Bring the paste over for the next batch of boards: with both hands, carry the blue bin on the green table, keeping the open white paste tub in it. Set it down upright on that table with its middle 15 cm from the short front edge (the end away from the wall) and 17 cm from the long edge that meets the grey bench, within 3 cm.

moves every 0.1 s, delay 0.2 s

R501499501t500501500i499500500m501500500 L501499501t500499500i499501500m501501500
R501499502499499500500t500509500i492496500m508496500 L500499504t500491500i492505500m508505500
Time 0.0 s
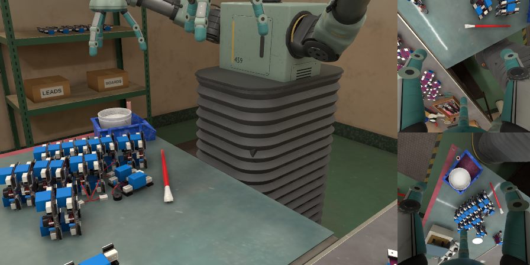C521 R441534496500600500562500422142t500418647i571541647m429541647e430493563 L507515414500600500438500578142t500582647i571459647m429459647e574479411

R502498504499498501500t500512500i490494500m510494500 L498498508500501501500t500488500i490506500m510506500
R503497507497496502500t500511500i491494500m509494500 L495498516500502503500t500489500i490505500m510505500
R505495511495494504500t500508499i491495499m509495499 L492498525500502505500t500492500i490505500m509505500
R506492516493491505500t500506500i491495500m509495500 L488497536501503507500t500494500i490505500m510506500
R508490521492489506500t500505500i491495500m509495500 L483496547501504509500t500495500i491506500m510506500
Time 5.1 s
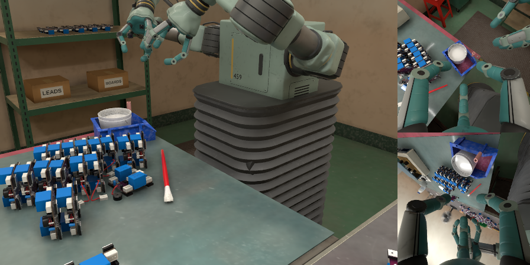C521 R452544527492570429599515503055t500464646i531518646m469518646e444535630 L471539498436574519484463591055t500536647i530482647m469482646e528512422

R501522499e500524500 L502522500e500525500
R502523499e500526500 L502523500e500526500
R502525500e500528500 L501526500e500528500
R501526500e499529499 L501526500e500529500
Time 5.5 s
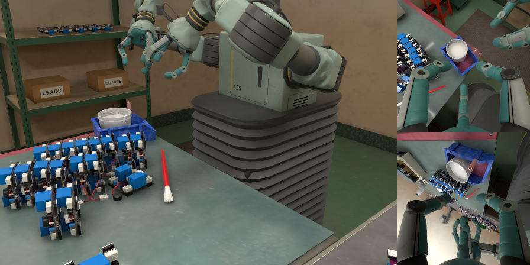C521 R452552527492570429599515503055t500464646i531518646m469518646e444543630 L471548498436574519484463591055t500536647i530482647m469482646e528521422

R501527500e500529500 L501527500e500529499
R501526500e499528500 L502526500e500529499
R502525500e499527500 L502525500e500528499
R502524500e499527500 L502525500e500528499
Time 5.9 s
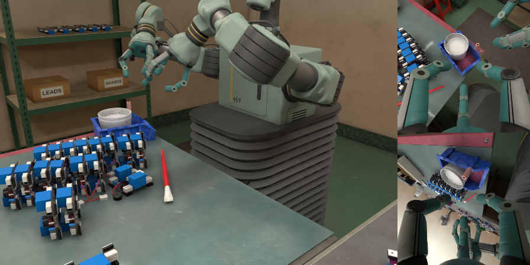C521 R452562527492570429599514503055t500464646i531518646m469518646e444553630 L471558498436574519484463591055t500536647i530482647m469482646e528531422

R502525500e499527500 L501525500e500528500
R501524499e499527499 L501524500e500527500
R501519499e498526497 L501519500e501525501
R501513500e498519497 L501513500e500519500
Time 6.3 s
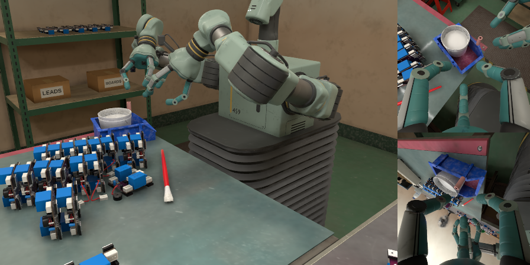C521 R452573527492570429599514503055t500464646i531518646m469518646e444563630 L471569498436574519484463591055t500536647i530482647m469482646e528540422

R502506500e498511498
L502501500
L502500500
hold
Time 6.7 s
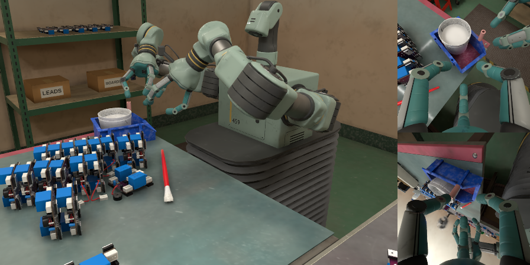C521 R452576527492570429599514503055t500464646i531518646m469518646e443568629 L471572498436574519484463591055t500536647i530482647m469482646e529545422

hold
hold
R498504499 L497506497
R496509497 L492513494
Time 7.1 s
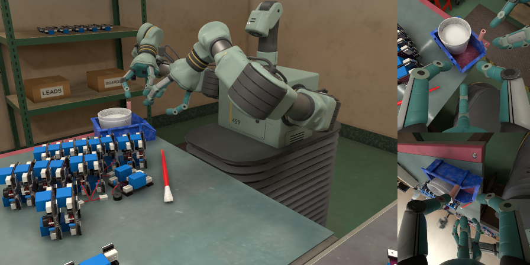C521 R452577527492570429599515503055t500464646i531518646m469518646e443568629 L471573498436574519484463591055t500536647i530482647m469482646e528545422

R492516494 L486523491500501500500
R490521493 L481530490t500499500i499501500
R489523492t500504499i495497499m505497499 L479534490t500496499i494503498m505503499
R490523492t500503500i498499500m502499500 L479534491t500497500i497501500m502501500
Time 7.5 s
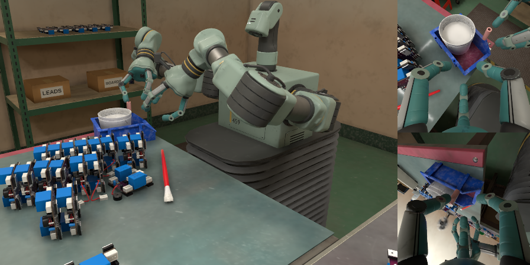C521 R449583525492570429599514504055t500464646i531518646m469518646e443570630 L466581495436574519484463591055t500536647i530483647m469482646e528551420

R492520491t500506499i492496498m508496498 L483528494t500494499i493504498m507504499
R494517491t500515496i482489493m518489493 L487521498t500487496i484509494m515509494
R498512491t500501500i499499500m501499500 L490513502t500498500i497502500m502501500
R500509491t500507499i492495498m508495498 L493508504t500493499i492505498m508505498
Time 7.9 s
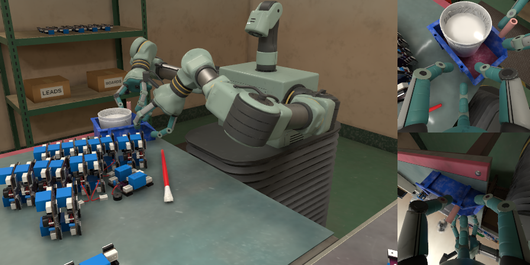C521 R446590522492570429599514504037t500472645i522513644m478513644e443572629 L460590493436574519484463591037t500528645i522487644m477487645e525559419

R501505493t500495503i507504504m493504504 L495504505t500504502i508496503m494497503
R502502494t500500502i501501503m498501503 L497502505t500500501i503498502m499499502
R503500496t500499500i501500501m500500501 Lt500501501i501500501m499499501
R502499497t500510496i488493495m513493495 L500499502t500492498i488507496m510506496
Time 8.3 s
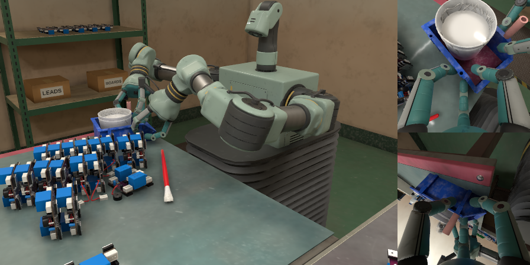C521 R446592520492570429599514503036t500473646i522512646m478513646e441573627 L457593495436574519484463592035t500527646i521488645m478487645e523561421

Rt500517493i478489489m521488489 Lt500484493i478514488m521512489
Rt500515494i478490489m519489490 Lt500481491i476516485m524515486
Rt500507498i490498497m506497498 Lt500506503i509499503m493499503
Rt500513495i482494491m515492492 Lt500511507i508499504m493497504
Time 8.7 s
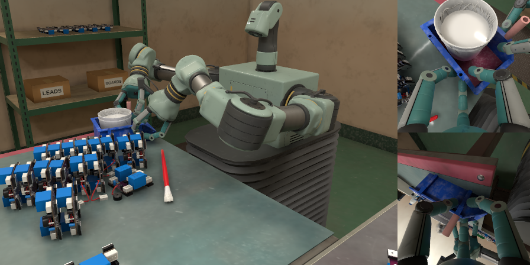C521 R445593520492570429599514503014t500482643i514504642m489506642e441573627 L457594495436575519483463591013t500512640i512490643m486491642e523561421

Rt500523487i471487479m526486479 L500497503t500499501i492507496m508506497
R503498497t500525485i469486476m529485475 Lt500480489i474518482m525517483
Rt500527484i468485474m530484473 Lt500470480i463525468m536523469
Rt500526484 Lt500479487i469522472m533521472
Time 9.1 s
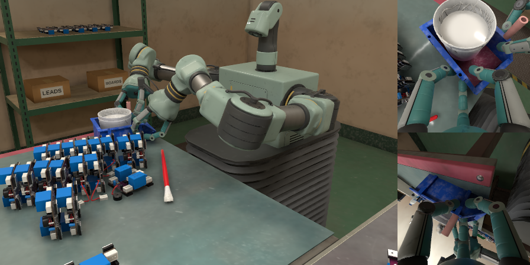C521 R446593520492571430599514502012t500483643i513504642m489505642e441573627 L457594495436575518483463591013t500510641i511490643m485490644e523561421

R503498497498499501500m530484473 Lt500481488i469521472
hold
hold
hold
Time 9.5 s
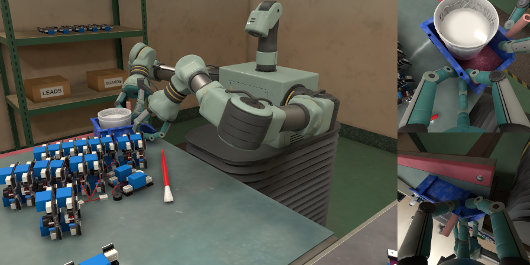C521 R445593520491571430599514502012t500484643i513504642m489505642e441573627 L457594495437576518483464592011t500510641i511490644m487491643e523561421

hold
R503495497 L500495503
R503489497e500491500 L500488503e498495501
R503479497e500481500 L499479503e498486501
R503470497e500473500 L499469504t500481487i469521471m531519475e498476501
R503466497i471487479m530483472e500471500 L500465504t500481486i469522470m528518478e499473501
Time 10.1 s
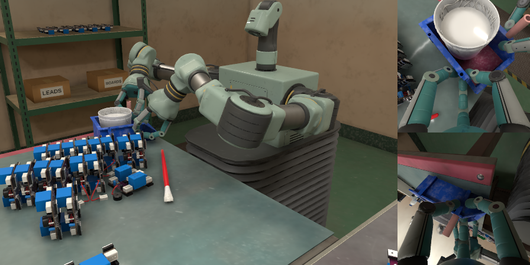C521 R445589519491571430599514502010t500484643i511503640m490506643e440570627 L457590495437576518482464592009t500510641i511490644m490492641e523558421

R503467497i474489483m530483471e499473499 L501466504i468522469m525516482e499474501
R503472497t500527483i478490487m529482471e500475499 L500471504i467522468m522516484e499478500
R503481496t500528482i480490489m530482470e499483499 L500480504i474524472m522516482e499485500
Ri481491490 Le498495501
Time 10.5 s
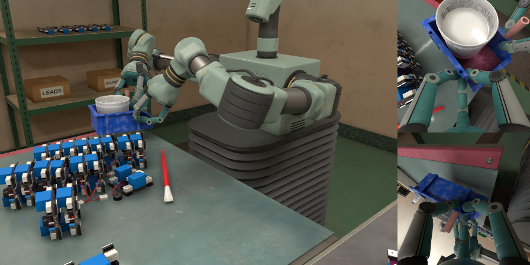C521 R445580520491571430599514502008t500482645i507502637m489505643e441560627 L457581494437575518482464591006t500510642i506488643m495494638e523548421

Rt500529481i482491491
L500496505
Ri483491492m531483469
hold
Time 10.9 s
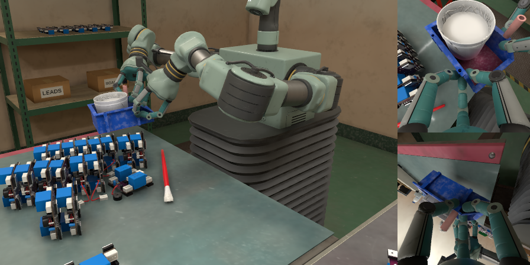C521 R445578520492571430599514502008t500482645i507502637m489504643e441557627 L457579494437575518482464591006t500510642i506488643m495494638e523546421

hold
Rt499529480i484491493m531482468
hold
Rt499530480i485491495
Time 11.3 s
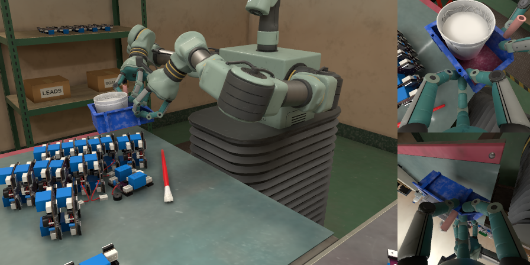C521 R445578520492571430599514502008t500482645i507502637m489504643e441557627 L457579494437575518482464591006t500510642i506488643m495494638e523546421

R503492496 L500491504
R504486496t499530479i486491495m531482467 L501486504
R506475492 L503475501
R508465487t499530479i487491496 L506465496
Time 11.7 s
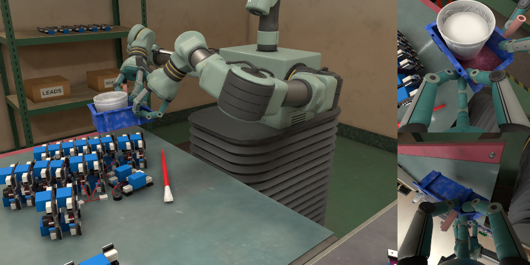C521 R445577520492571430599513502008t500481645i507501637m489504643e441557627 L457578494437575518482464591006t500511642i506488643m495494638e523545421

R514457477 L511456485
R520454466498497502500t499531479i488492498 L518453475501501502500
R526459455t499531479i489492498m531481466 L525459464501500502500
R530468448498496502500t499531478e477471433 L530467457501499501500
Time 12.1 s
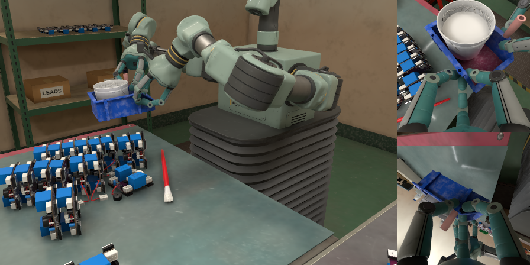C521 R450563512492571430599514503009t500481645i507501637m489504643e435551616 L462564487436575517482463591006t500511642i506488643m495494638e529538418

R533479443498495501500t499531478i490492499m532481465e482473430 L532479453500499501500
R533488441498494501500t499531478i491492500 L534487452500498501500
R533493440497493501500t499531478i492493500 L535493451500497502500
R533495440497493502500t499531477m532481464 L535495451501496502500
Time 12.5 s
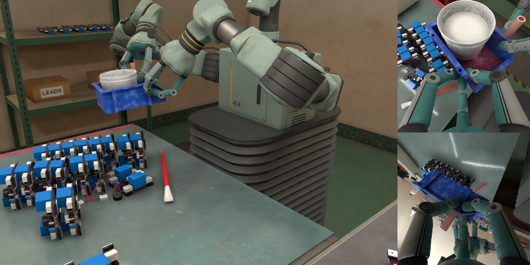C521 R459557496495571430599513506009t500481645i507501637m489504643e428541592 L471558471436575515478464591006t500511642i506488643m495494638e547536408

R534496439497492502500t498532477 L536496451501496501500
R534496439497492502500t498532477 L536496451500495501500
R533496439497492502500t498532477 L536496451500495501500
R533496440497491501500t498532477m532481463 L535497452500495501500
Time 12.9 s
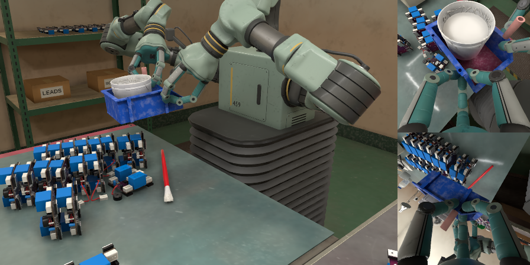C521 R470557476500571430598513514009t500481645i507501637m489504643e427537568 L484557452435575510472463589006t500511642i506488643m495494638e568541401

R533496440497491501500t498532477 L534497452500495501500
R532496440497491501500t498532477i492493501e518497440 L534496452500495501500
R533496440497492501500t498532477 L534496452500495501500
R533496440497492501500t498532477i493493501m533481462 L533496452500495501500
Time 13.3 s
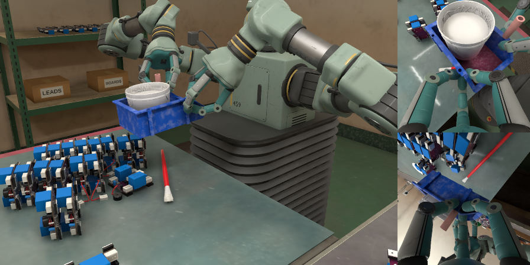C521 R482557453507571430596513523009t500481645i507501637m489504643e432535546 L498557431434575504464463586006t500511642i506488643m495494638e589545399

R533498441497493501500t498532477 L533499452500496501500
R533501441496493501500t498532477i493494501 L532501452500497501500
R533509443496494501500t498532477 L531509454500498501500
R532517446496495501500t498532476m533480461 L529517456500498501500
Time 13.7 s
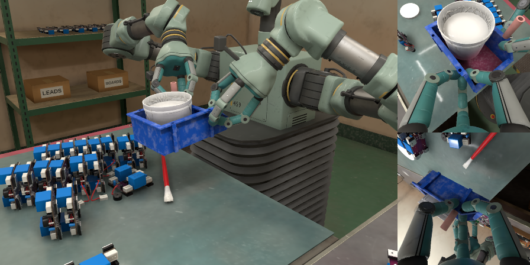C521 R492558433512571431595513530009t500481645i507501637m489504643e441534528 L511558412434575500458463583006t500511642i506488644m495494638e606550401

R530528451t498532476 L526528460500499501500
R527536457497497501500t498532476 L523537466
R522542467t498532476 L517543475
R516545477t498532476 L511545485
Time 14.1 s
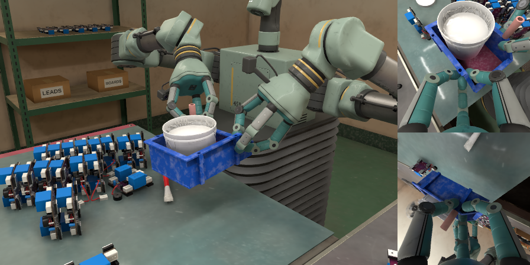C521 R501567418514571431594513532009t500481645i507501637m489503643e450541513 L520568397434575498455463581006t500511642i506488644m495494638e620556405

R511543487t498532476m533480460 L505543494
R507539494t498532476 L501539501
R505532497t498532477 L499532505
R504525498t498532477 L498526506
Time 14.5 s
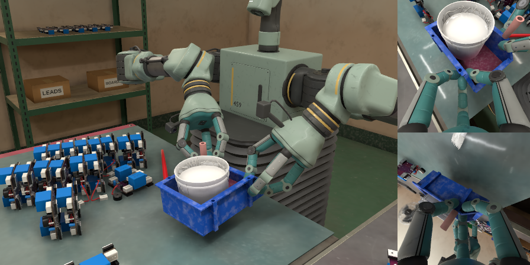C521 R504585412514571431594513533009t500481645i507501637m489503643e452552508 L523586392434575497455463582006t500511642i506488644m495494638e628560409

R504516498t498532477 L498518506
R503510499t498532476 L497511506
R503505498t498532477m532479459 L497504506
Rt498531478
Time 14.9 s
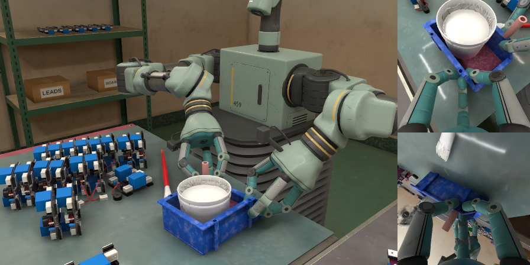C521 R505591412514571431593514533009t500481644i508501638m490504643e452557507 L524593392434575497455464582006t500511642i507488644m495494638e630561410

Rt498531477m532479461
Rt498532477
Rt498532477m532479460
Rt498528482i494495501m530481468 Lt500480486i473523471
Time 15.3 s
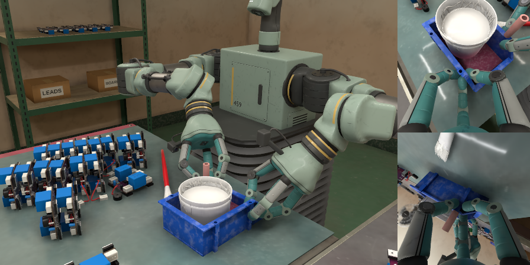C521 R505591412513570430593515533009t500481644i508501637m490504643e452558507 L524593392433575497455464582006t500511642i507488644m495494638e630561410

R501502499t499513494i497498501m515490489 L497499505t500487490i479519479m515511489
R500502501t500499500i500500501m499500500 L498499504t500505500i499507495m496500502
R499502502t500498500i501501501m499501500 L499499502t500521504i519496502m478490508
R497502503t500498499i503502501m498501499 L500498501t500524505i524493503m473487509
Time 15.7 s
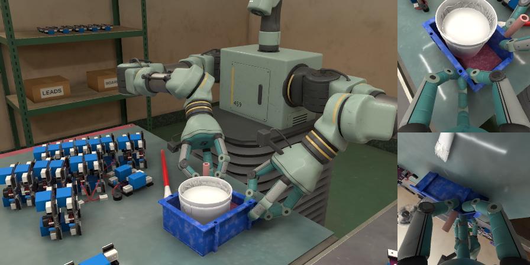C521 R505592412514570430593515533010t500480645i507501637m489505644e452558507 L524593392433575497456464582007t500512642i507488643m495495638e630561410

R496501504t500497500i505503502m498502500 L502497500t500520504i528492505m473487507
R496498505t500488501i514509505m486509501 L504497499t500508501i517495502m488494502
R498495506t500487502i518512507m482512501 L505495500i505499500m497498500
R500492507i517512507m481513501 L506493501i498501500
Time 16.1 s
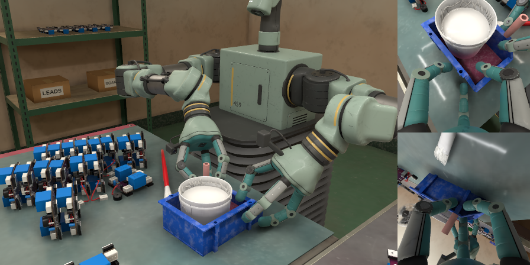C521 R503592413514570430593515533030t500471645i515506641m479511645e451559509 L524593391433574499457463582060t500536647i534481647m467481647e630561411

R503487509i511508504m492506501 L509487504
R505481511i506505502m499501501e499485502 L512479507
R507472514e499476504 L518466512
R509464516t500499500e500472504 L524453516
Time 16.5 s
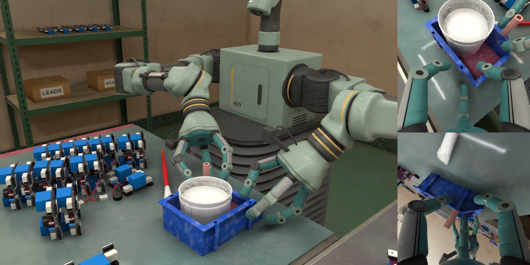C521 R504589416515570430593515534055t500465646i529516646m467519646e450556510 L527589392433574499457463582057t500536647i532482647m468482646e633560412

R509458519i501501500 L526447517
R509452519 L524446514
R507451518 L519453509500500500500
R505453516 L514460504
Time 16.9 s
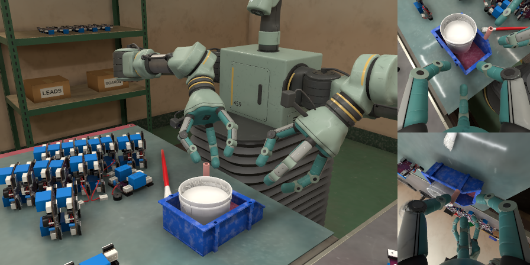C521 R507575421514569429593515533055t500464646i530518646m469518647e449545512 L535572397433574498457463582057t500536647i531482647m468482646e636558415

R502460513 L509468500
R501469510 L506475499
R500481507 L503484500
R500490504
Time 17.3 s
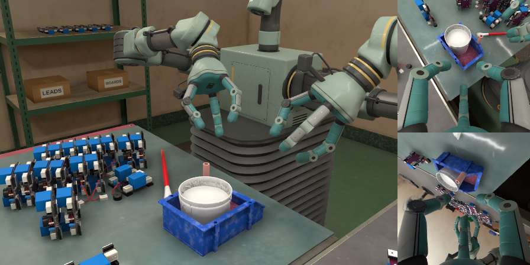C521 R508561426514570430593515534056t500464646i531518646m469518647e450535515 L540560397433574498457463582057t500536647i531482647m468482646e634557413

L501497501
hold
hold
hold
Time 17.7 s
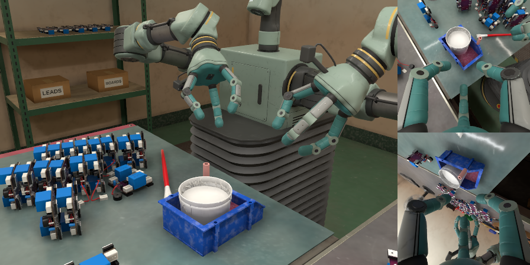C521 R508558427514570430593515534056t500464646i531518646m469518647e450534515 L540559397433574498457463582057t500536647i531482647m468482646e634557413

hold
hold
R499499503 L499498502
hold
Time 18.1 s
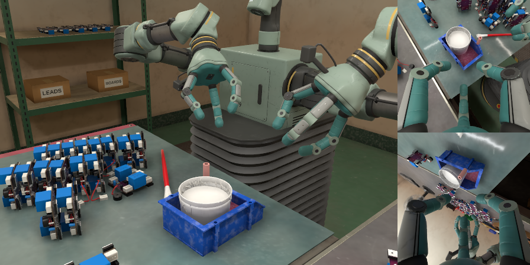C521 R508558427514570430593515534056t500464646i531518646m469518647e450534515 L540559397433574498457463582057t500536647i531482647m468482646e634557413

L498498503
L499498502
hold
hold
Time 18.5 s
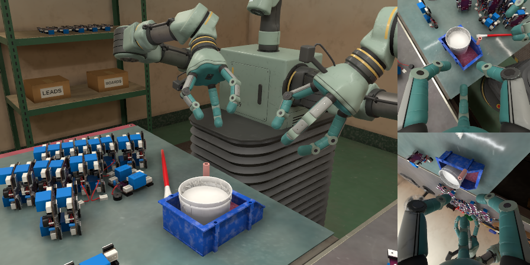C521 R508559427514570430593515534056t500464646i531518646m469518647e450534515 L539559398433574498457463582057t500536647i531482647m468482646e633557413

hold
hold
hold
hold
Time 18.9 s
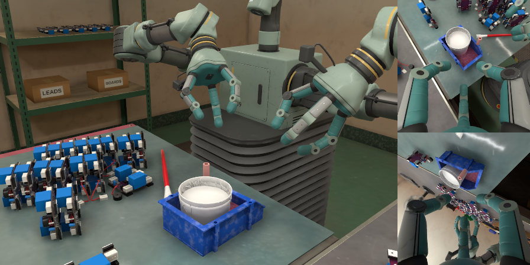C521 R508559427514570430593515534056t500464646i531518646m469518647e450534515 L539559398433574498457463582057t500536647i531482647m468482646e633557413

hold
hold
hold
hold
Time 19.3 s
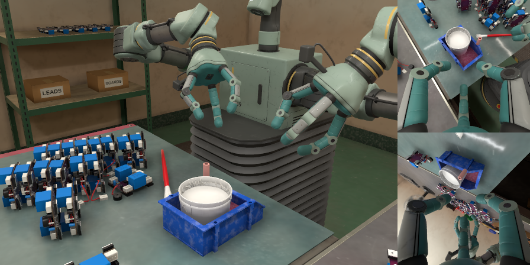C521 R508559427514570430593515534056t500464646i531518646m469518647e450534515 L539559398433574498457463582057t500536647i531482647m468482646e633557413

hold
hold
hold
R500499501
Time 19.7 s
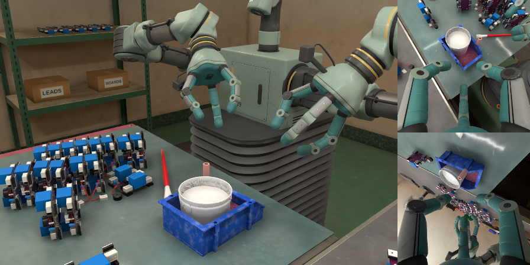C521 R508559427514570430593515534056t500464646i531518646m469518647e450534515 L539559398433574498457463582057t500536647i531482647m468482646e633557413

hold
hold
hold
hold
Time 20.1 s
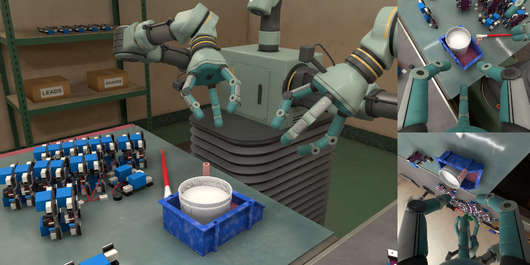C521 R508559427514570430593515534056t500464646i531518646m469518647e450534515 L539559398433574498457463582057t500536647i531482647m468482646e633557413

done
